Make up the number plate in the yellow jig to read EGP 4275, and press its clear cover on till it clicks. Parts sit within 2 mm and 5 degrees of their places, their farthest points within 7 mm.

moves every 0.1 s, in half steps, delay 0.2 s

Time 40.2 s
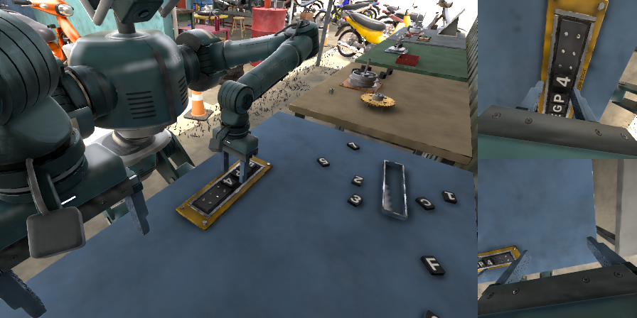C537 R466569290500600500439500421110e394534293 L508606377500600500426500568053e551534434

L601486509502550499500
L603490508502550499500
L603494508499550498500
L601496509499550498500
L601498509502550499500e503508519
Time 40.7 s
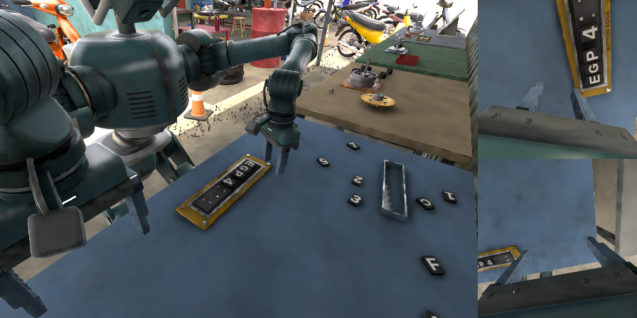C537 R466569290500600500439500421110e394534293 L534600379499600500462499592053e555537449

L600500507502550499500e503508515
L600504507500550500500e502510511
L600506507500550500500
L600506507500550500500
L600508507499550498500
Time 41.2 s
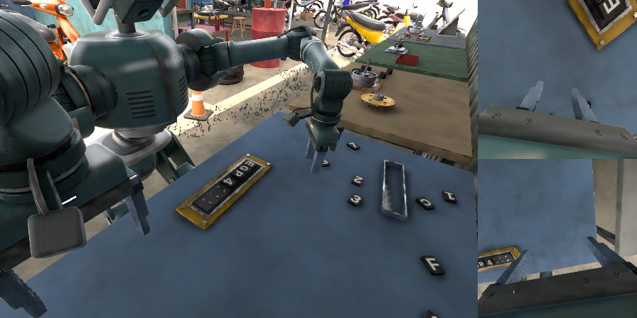C537 R466569290500600500439500421110e394534293 L561600381499600500505500600053e556540455

L601514509499550498500
L598518508500550500500
L590522506502546499500
L577526505500540500500
L552528502499526498500
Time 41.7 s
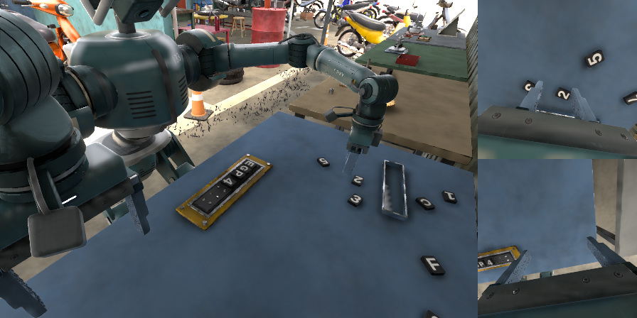C537 R466569290500600500439500421110e394534293 L587603383499600500548500588053e556545452

L524528501499512498500
L506516498
hold
L500500500
L500500500
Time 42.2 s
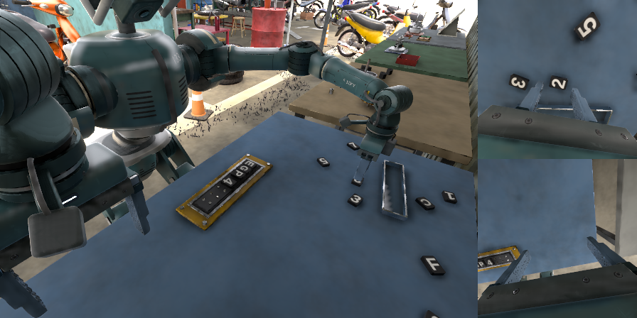C537 R466569290500600500439500421110e394534293 L596609384500600500561500579053e556549447

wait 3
L501508502
L501520502
L500530504
L499532503
L501528502
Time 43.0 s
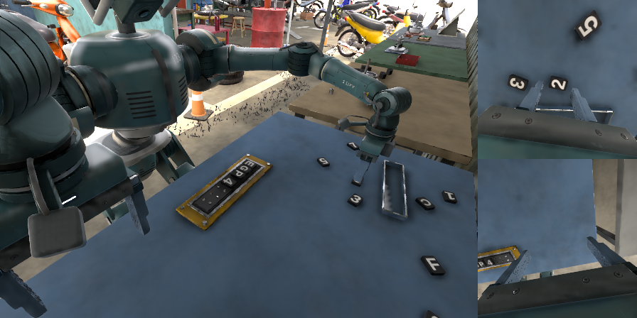C537 R466569290500600500439500421110e394534293 L596611384500600500561500579053e556550447

L500520500
L500510500
hold
hold
hold
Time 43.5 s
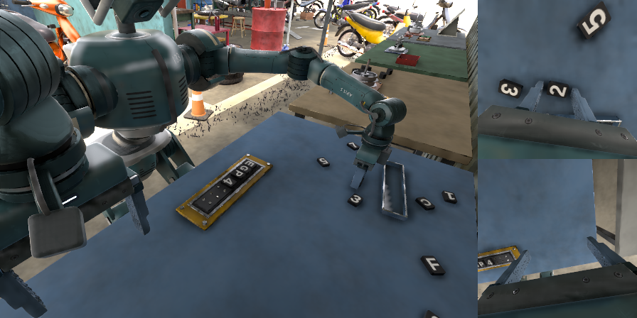C537 R466569290500600500439500421110e394534293 L596617385500600500561500579053e557553447

L500500500500500500479
hold
hold
hold
hold
hold
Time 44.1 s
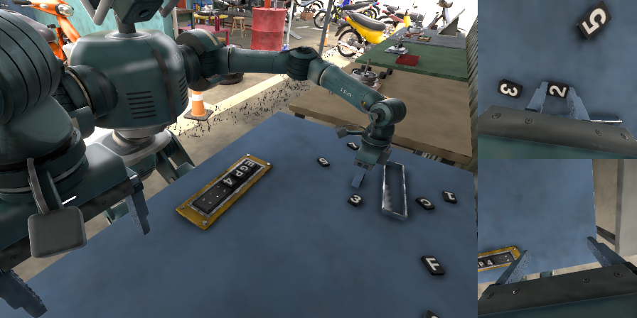C537 R466569290500600500439500421110e394534293 L596617385500600500561500579038e557553447

L497490499500498500494
L494470499500496500500
L471454495500486500500
L437446491500472500500
L409452487500458500500e500462529
L398462485500452500500
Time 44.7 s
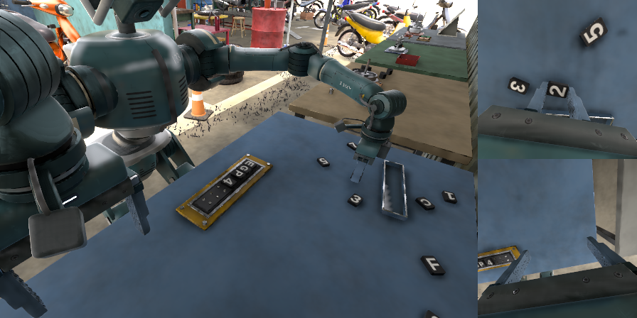C537 R466569290500600500439500421110e394534293 L592610384500600500555500584037e557550449

L393476486500452500500
L394484487501452502500
L394486487501450502500
L393490486500450500500
L394492483500450500500
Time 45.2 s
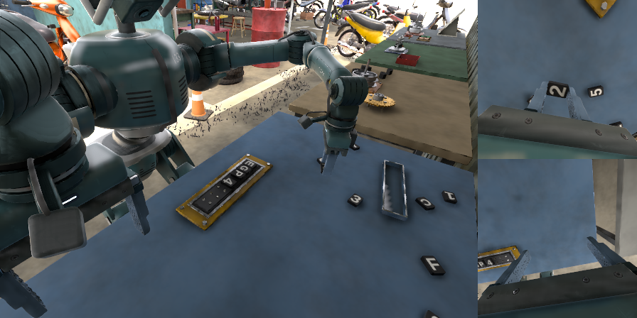C537 R466569290500600500439500421110e394534293 L565603380501600500516500599037e556543454

L395496484498450501500e495480477
L393498486498450501500
L393500486498450501500
L395502484501450502500
L395504484501450502500
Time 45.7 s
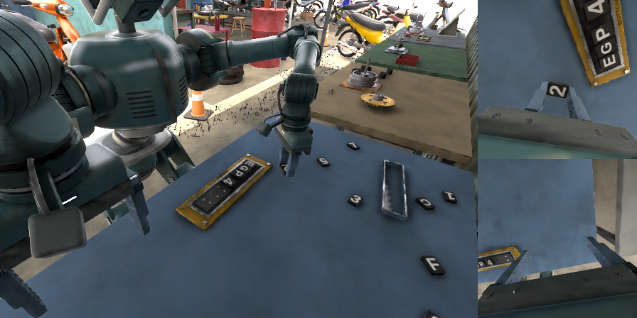C537 R466569290500600500439500421110e394534293 L537601377501600500472500596037e555538450

L393508486498450501500
L393510486498450501500e479482438
L399516487498452501500
L409524487501456502500
L432528491501468502500
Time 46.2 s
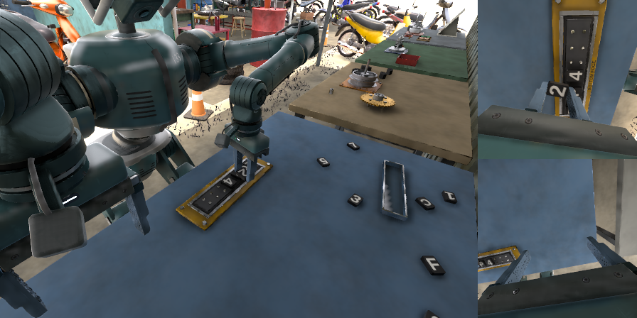C537 R466569290500600500439500421110e394534293 L510603373500600500433500574037e551534435

L463530495500482500500
L487522499
L497512499498498501500
hold
hold
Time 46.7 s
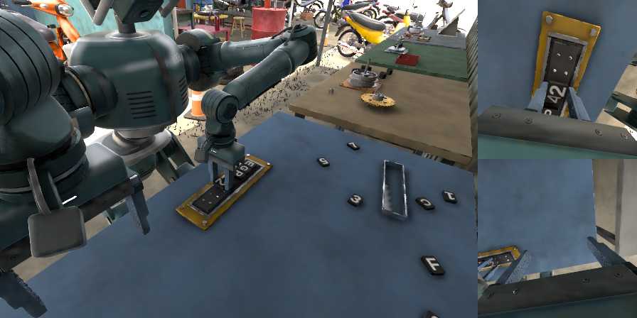C537 R466569290500600500439500421110e394534293 L498610371501600500420500560037e547535424

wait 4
L502502499500502500500
L503508498
L502512499
L500514500
L500514500
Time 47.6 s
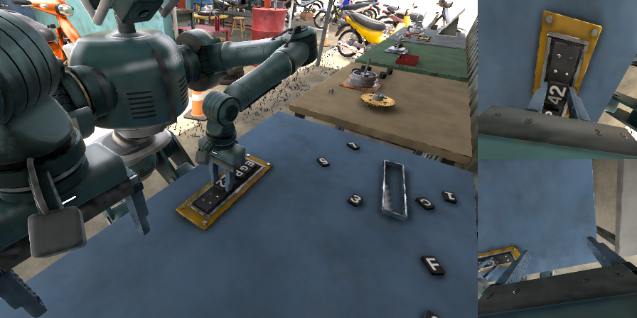C537 R466569290500600500439500421110e394534293 L498611371500600500420500560037e547536424

L500512500
hold
L500502500
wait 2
L500502500500500500516
hold
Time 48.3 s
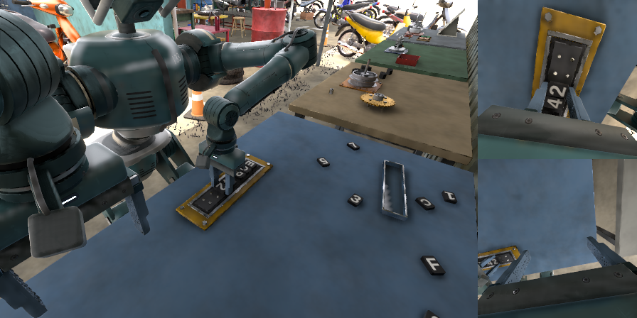C537 R466569290500600500439500421110e394534293 L498614371500600500420500560037e547538423

hold
hold
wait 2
L503488501
L506468501500496500500
L528456513500482500500
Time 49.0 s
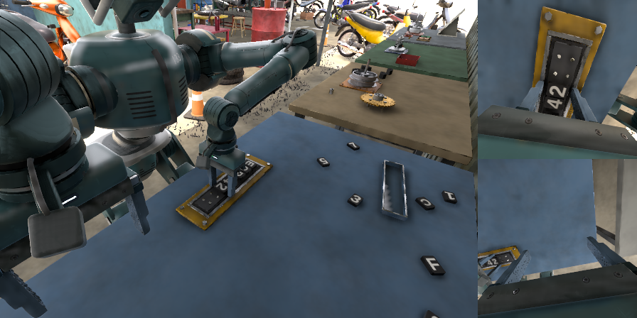C537 R466569290500600500439500421110e394534293 L498614371500600500420500560053e548538423

L561454532500460500500
L588460548502442499500e526474595
L597470551502434499500e523482602
L600482552502434499500e517490601
L600488552500434500500e511498598
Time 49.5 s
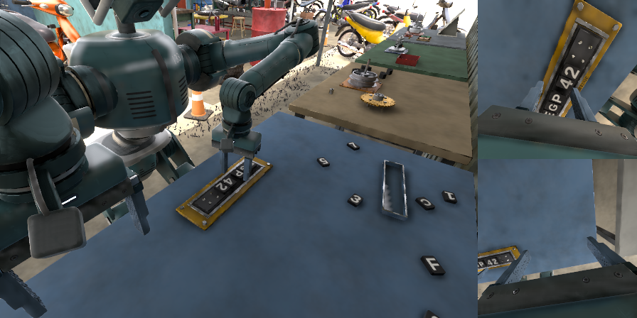C537 R466569290500600500439500421110e394534293 L510604377500600500408500539053e551532437

L600490552502434499500
L597492551502434499500
L597494551502434499500
L598496553501434497500
L598498553501436497500
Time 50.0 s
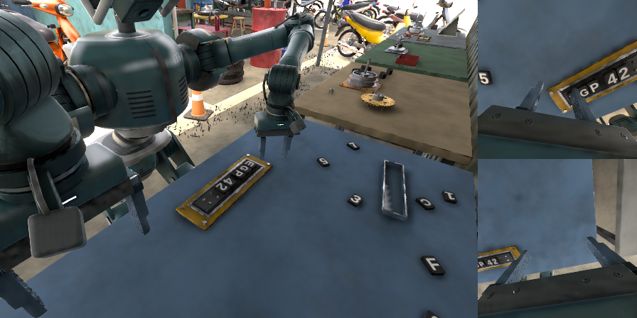C537 R466569290500600500439500421110e394534293 L535600390500600500402500479053e554532461

L597500551502436499500e490506551
L599502550502434499500
L599502550502434499500
L598504553500434500500
L598504553499434498500
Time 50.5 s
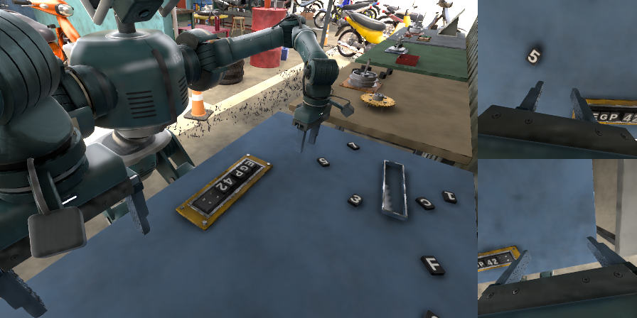C537 R466569290500600500439500421110e394534293 L561600404500600500431500428053e552535477

L597506551501436497500
L597508551502436499500
L597512551502434499500e502504496
L597514551502434499500e504502488
L592516547501438497500
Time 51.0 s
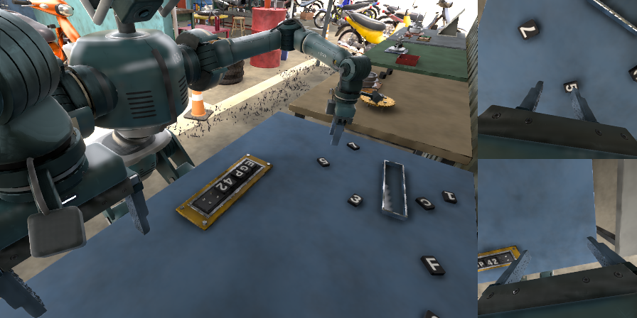C537 R466569290500600500439500421110e394534293 L586601417500600500483500401053e551539483

L583522544501444497500
L564526533501458497500
L538528518500476500500
L516522506500490500500
hold
